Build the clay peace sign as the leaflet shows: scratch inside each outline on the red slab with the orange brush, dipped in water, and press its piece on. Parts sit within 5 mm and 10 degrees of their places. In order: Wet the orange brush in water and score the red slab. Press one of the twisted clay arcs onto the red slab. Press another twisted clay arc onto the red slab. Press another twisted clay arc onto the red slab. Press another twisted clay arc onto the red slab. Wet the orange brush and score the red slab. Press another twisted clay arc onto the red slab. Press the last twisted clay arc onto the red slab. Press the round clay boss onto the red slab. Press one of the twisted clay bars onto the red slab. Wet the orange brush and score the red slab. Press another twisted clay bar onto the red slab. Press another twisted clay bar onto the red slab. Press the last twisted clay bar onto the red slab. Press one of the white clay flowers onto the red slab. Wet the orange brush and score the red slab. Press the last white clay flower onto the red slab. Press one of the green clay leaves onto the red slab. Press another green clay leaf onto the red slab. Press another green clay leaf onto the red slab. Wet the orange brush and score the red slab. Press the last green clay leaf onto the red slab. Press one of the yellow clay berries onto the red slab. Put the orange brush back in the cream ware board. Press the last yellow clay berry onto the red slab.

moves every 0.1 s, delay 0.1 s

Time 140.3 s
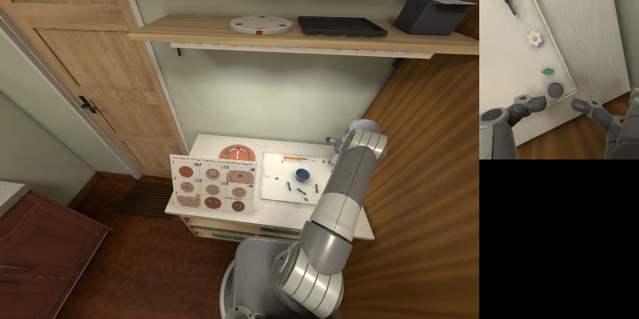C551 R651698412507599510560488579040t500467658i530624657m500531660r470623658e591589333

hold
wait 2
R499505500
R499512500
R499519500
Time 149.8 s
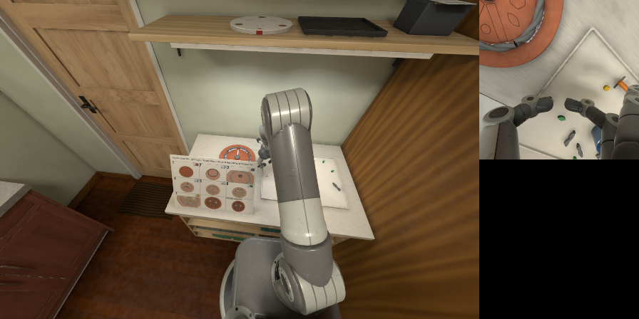C551 R547695397511599506590488541019t500478658i530623659m500520660r470625657e527554327

R551500474499515499500i500502498
R551500474499515499500
R551502473499515500500
R551502473500514500500
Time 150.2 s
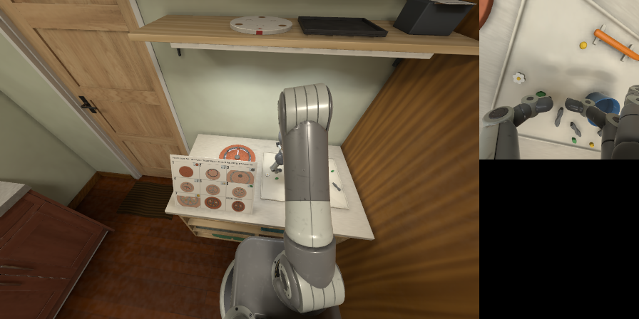C551 R570695385512599502597488519019t500478658i530623659m500520660r470625657e536551325

R551503474500514500500
R551503474500515500500
R551503474500515499500
R550503474499515499500
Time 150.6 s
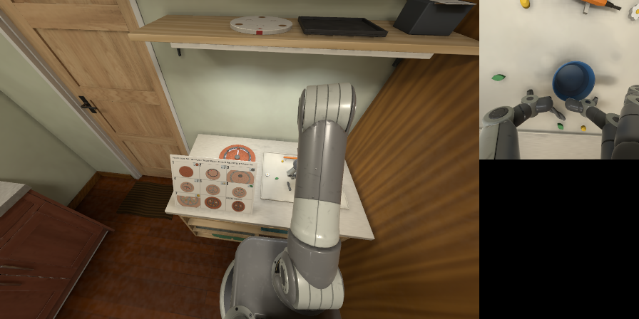C551 R592697373512599500599488497019t500478658i530623659m500520660r470625657e546551324

R546503476499513500500e526502499
R539502480500511500500
R528501485500508500500
R516501491500505500500
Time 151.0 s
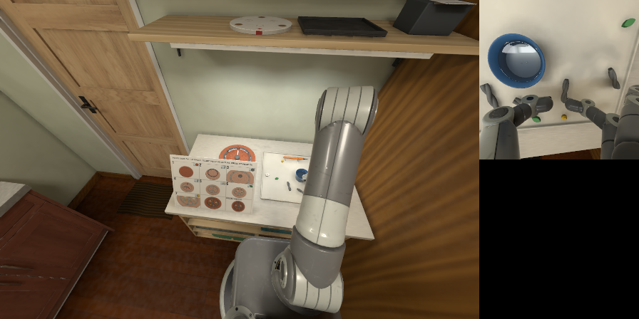C551 R609698364511599497597488480019t500478658i530623659m500520660r470625657e556552324

R507501497
R503500499500501499500
hold
hold
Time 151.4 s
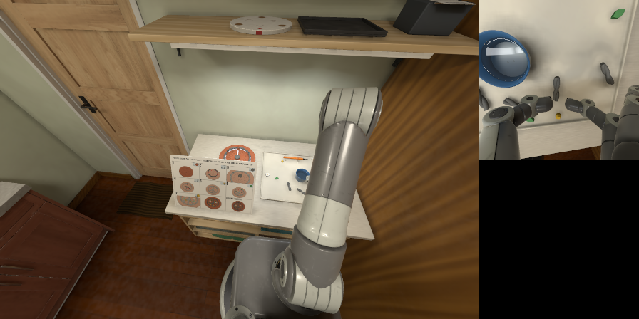C551 R611698363512599497597488478019t500478658i530623659m500520660r470625657e557552324

hold
hold
hold
R499505498
R499512496
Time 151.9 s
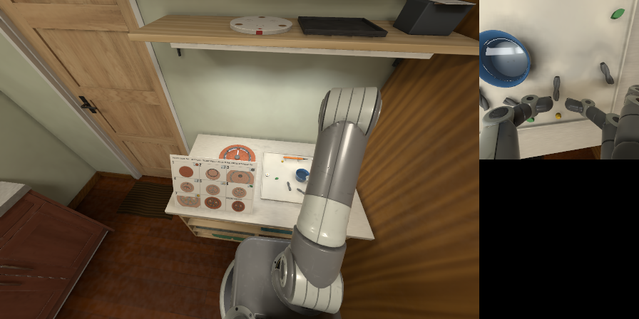C551 R611699363512599497597488478019t500478658i530623659m500520660r470625657e557552325

R499518495
R499521497
R499516499
R500509499
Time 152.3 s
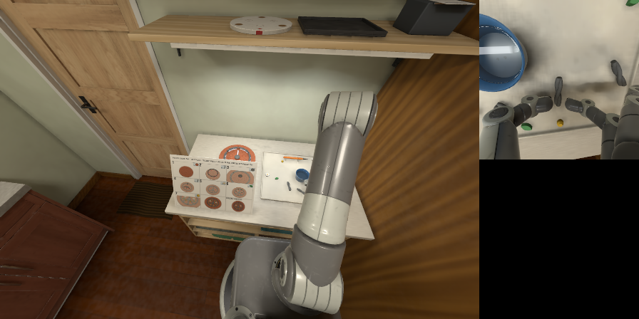C551 R611707361512599497597488478019t500478658i530623659m500520660r470625657e559557328

hold
R500501500
hold
Rt500505500i500502498m500496501
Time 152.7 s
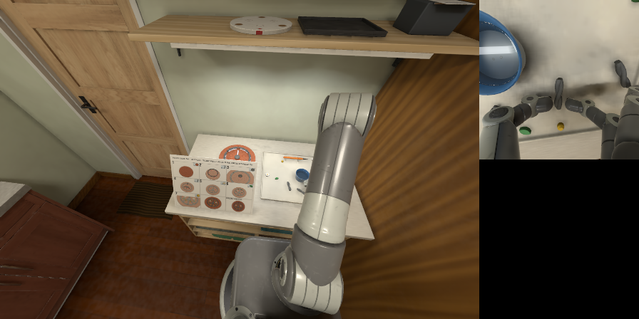C551 R611708361512599497597488478019t500478658i530623659m500520660r470625657e560557328

hold
R500500499500499500500t500505500m500495500
Rt500504500m500494500
R500500500t500503500m500494500
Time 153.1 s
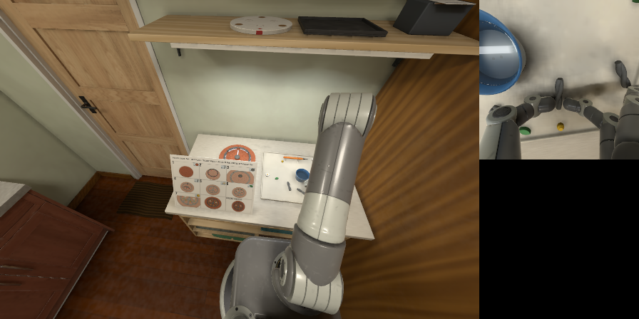C551 R611708361512599497597488479010t500482658i530622660m500515660r470625657e560557328

Rt500503500m500495500
Rt500500499m500498499
Rt500501498i500500499m500496497r500497502
Rt500502497i500496503m500495496r500493506
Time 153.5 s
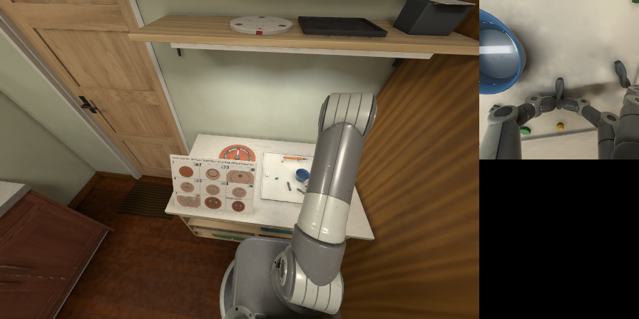C551 R611708361512599497597488479007t500483658i530621660m500513661r470624658e560557328

Rt500504498i500494505m500494497r500492507
Ri500495504r500492506
Ri500497502r500492506
Rr500494505
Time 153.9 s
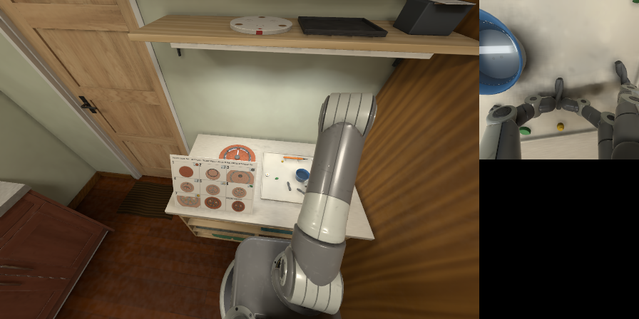C551 R611708361512599497597488479007t500483658i530612667m500513660r470614666e560557328

R500499500i500499501r500492505
R500494500
R500486500r500496502
R498475501r500496502
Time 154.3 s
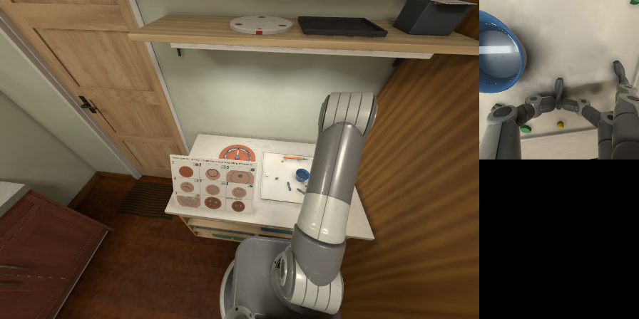C551 R611705361512599497597488479007t500483658i530611669m500513661r470606671e559555327

R494469504r500495503
R483474510
R472485517500499500500r500495502
R462494524501499500500
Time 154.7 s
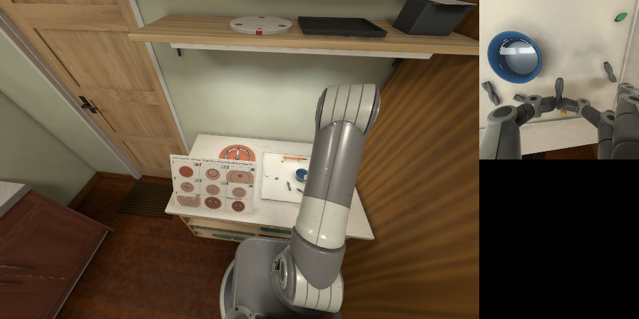C551 R604694366512599498597488479007t500483658i530611668m500513661r470601673e551549323

R455498529501499500500
R451500530501498500500
R451501530502498500500
R452500529502498500500
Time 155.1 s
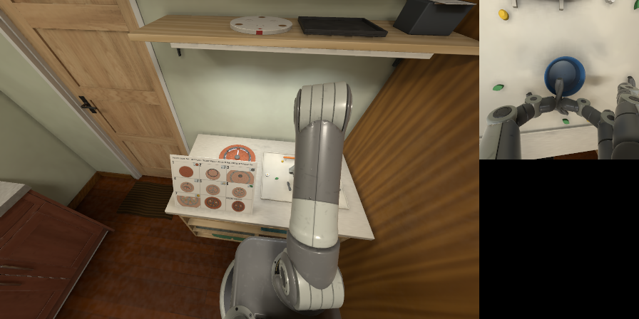C551 R583694379512599500597488481007t500483658i530611668m500513661r470599674e539550325

R452500529
R452500530501498500500
R452501530502498500500
R452502529502498500500
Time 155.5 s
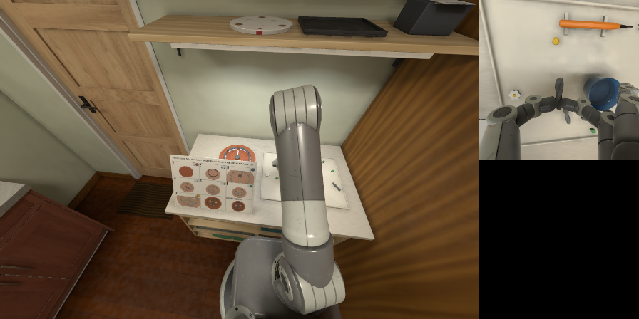C551 R562694392513599502598488483007t500483658i530611668m500513661r470599674e526554327

R452502529502498500500
R452503530502498500500
R452504530502498500500
R452505530502498500500
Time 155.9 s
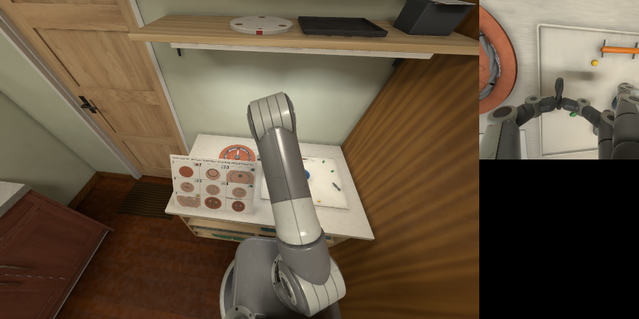C551 R541695406513599505598488486007t500483658i530611668m500513661r470599674e515561330

R453505529502499500500
R453505529502499500500
R452505529502498500500
R451505530502498500500
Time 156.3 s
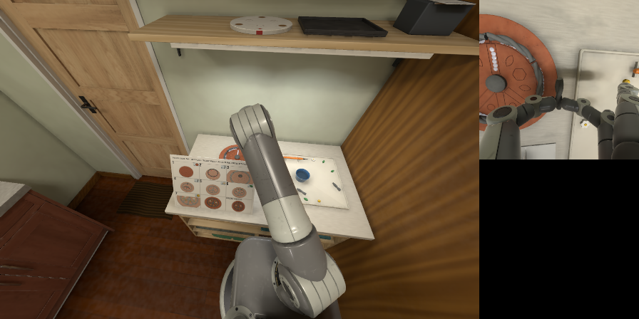C551 R519697419514599507598487488007t500483658i530611668m500513661r470599674e504572333

R453505529502498500500
R457505527502498501500
R463504523502498501500
R474503516
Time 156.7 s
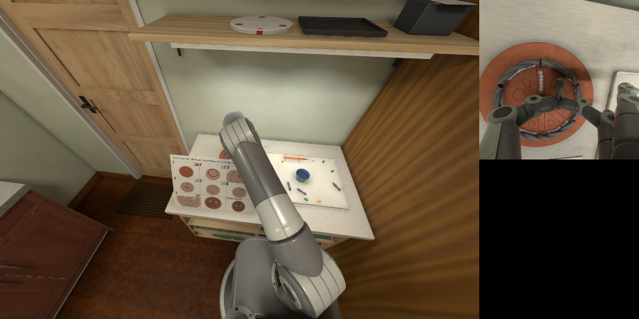C551 R500700431513599509599488490007t500483658i530611668m500513661r470599674e498585337

R484502510
R493500505
hold
hold
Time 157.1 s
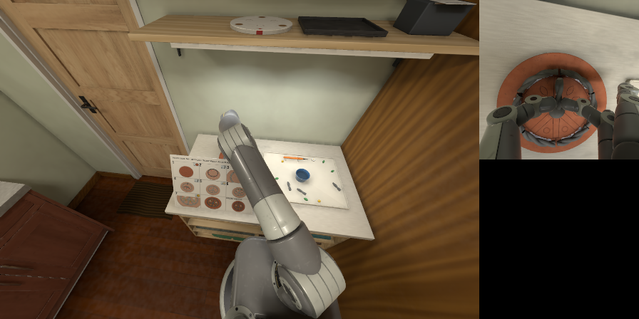C551 R496700433513599510599488490007t500483658i530611668m500513661r470599674e497589338

R501500500501500500500
hold
hold
hold
R500504500
